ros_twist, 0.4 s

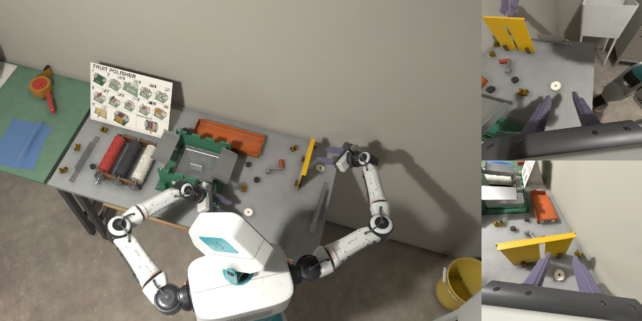R 577 -521 151, 63 38 -68, 57 -82 6, 54. L 438 -49 90, -16 -67 -72, -98 17 6, 54. Base. Camera -365 122 1832, 50 -14 -85, -23 -97 2

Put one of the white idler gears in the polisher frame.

right_twist: {linear: {x: 0.020, y: -0.023, z: -0.168}, angular: {x: 0.18, y: 0.00, z: -0.13}}
right_gripper: {position: 0.054}
left_twist: {linear: {x: 0.001, y: -0.171, z: -0.044}, angular: {x: -0.22, y: -0.05, z: -0.09}}
left_gripper: {position: 0.054}
cmd_vel: {linear: {x: 0.000, y: 0.000}, angular: {z: 0.000}}
